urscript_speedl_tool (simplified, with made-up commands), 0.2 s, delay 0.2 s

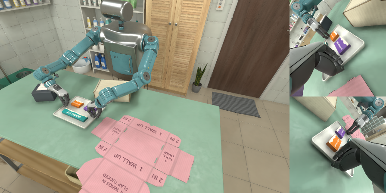R -495 666 731, -1 100 -9, 91 -3 -42, 3, tips 15 37 124, 22 54 125, 4 56 126. L -273 667 629, -7 100 -7, 91 3 -42, 4, tips 15 -35 124, 21 -53 125, 5 -54 125. Base. Camera 1465, 2 63 78, 100 -3 0

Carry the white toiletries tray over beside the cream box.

right: speedl(in_tool([0.001, -0.001, 0.002, 0.00, 0.00, 0.00]), a=5)
right: rq_move(184)
right: set_thumb([0.000, 0.000, 0.000])
right: set_index([-0.005, 0.021, -0.002])
right: set_middle([0.000, 0.000, 0.000])
left: speedl(in_tool([0.000, 0.000, 0.000, 0.00, 0.00, 0.00]), a=5)
left: rq_move(182)
left: set_thumb([0.000, 0.000, 0.000])
left: set_index([-0.005, -0.022, 0.000])
left: set_middle([0.000, 0.000, 0.000])
set_base([0.000, 0.000, 0.00])
